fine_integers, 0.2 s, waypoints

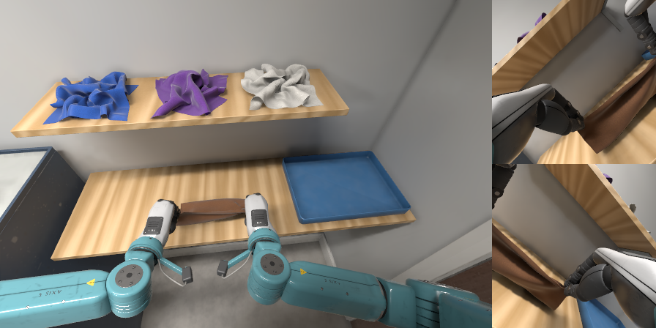R 435 -63 92, 57 -5 -82, 82 -7 57, 0, tips 14 39 125, 21 48 125, 5 48 125. L 443 142 93, 58 -5 -82, -81 7 -58, 0, tips 17 -41 125, 21 -49 125, 7 -43 124. Base. Camera 124 -9 613, 67 -8 -74, -12 -99 0
43539,-6294,9214,19397,17829,5623,0,1386,3859,12496,2127,4802,12490,482,4829,12518,44260,14165,9256,-17968,19569,-6234,0,1696,-4060,12510,2142,-4926,12533,654,-4314,12364,0,0,0

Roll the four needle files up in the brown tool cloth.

44560,-6410,10810,19326,17931,5676,0,1870,6807,11167,1807,2942,11542,500,4067,12027,45450,14049,10842,-18085,19490,-6117,0,1877,-6930,11175,1838,-2958,11544,473,-3781,11991,-25,-55,1
